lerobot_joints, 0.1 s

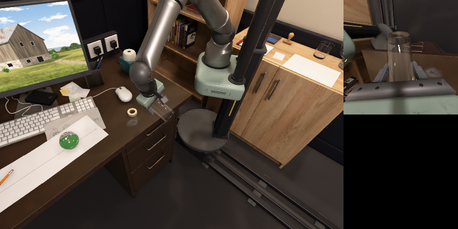R joints -47 42 18 92 -13 68 -80, 291 421 832, -16 -31 -94, 47 81 -35, 62. Torso joints 448. Base. Camera 165 989 1418, 7 -67 -74, -98 -17 6
{"j1.pos": -47.4, "j2.pos": 42.4, "j3.pos": 17.5, "j4.pos": 91.9, "j5.pos": -12.6, "j6.pos": 68.3, "j7.pos": -80.4, "grip.pos": 56, "t1.pos": 447.7, "forward.pos": 0.0, "left.pos": 0.0, "turn_left.pos": 0.0}

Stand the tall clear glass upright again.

{"j1.pos": -53.4, "j2.pos": 38.7, "j3.pos": 12.8, "j4.pos": 97.0, "j5.pos": -16.9, "j6.pos": 66.6, "j7.pos": -73.8, "grip.pos": 47, "t1.pos": 446.7, "forward.pos": 0.2, "left.pos": -0.1, "turn_left.pos": 0.0}
